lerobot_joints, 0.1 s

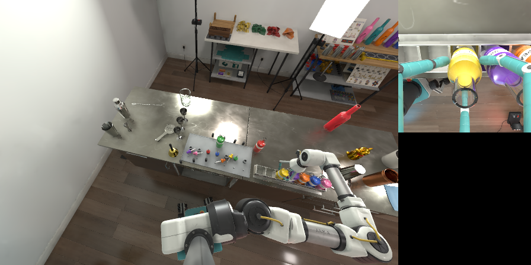R joints 96 118 -109 101 -96 77 -51, 209 -629 123, 0 0 -100, -82 -57 0, 56, tips 0 -35 199, 31 17 199, -29 17 199. Torso joints 540. Base. Camera 36 -26 1148, 49 -8 -87, -17 -98 -1
{"j1.pos": 96.2, "j2.pos": 118.2, "j3.pos": -109.4, "j4.pos": 100.7, "j5.pos": -96.3, "j6.pos": 76.7, "j7.pos": -50.6, "grip.pos": 32, "thumb_x.pos": 0.0, "thumb_y.pos": -34.8, "thumb_z.pos": 199.4, "index_x.pos": 30.7, "index_y.pos": 16.8, "index_z.pos": 199.4, "middle_x.pos": -29.3, "middle_y.pos": 17.3, "middle_z.pos": 199.4, "t1.pos": 540.4, "forward.pos": 0.0, "left.pos": 0.0, "turn_left.pos": 0.0}

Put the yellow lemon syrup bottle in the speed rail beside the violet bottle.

{"j1.pos": 95.4, "j2.pos": 119.3, "j3.pos": -101.4, "j4.pos": 102.7, "j5.pos": -94.7, "j6.pos": 83.9, "j7.pos": -50.6, "grip.pos": 38, "thumb_x.pos": 0.0, "thumb_y.pos": -39.1, "thumb_z.pos": 199.4, "index_x.pos": 35.4, "index_y.pos": 20.4, "index_z.pos": 199.6, "middle_x.pos": -34.7, "middle_y.pos": 19.9, "middle_z.pos": 199.6, "t1.pos": 540.5, "forward.pos": 0.0, "left.pos": -0.1, "turn_left.pos": 0.0}
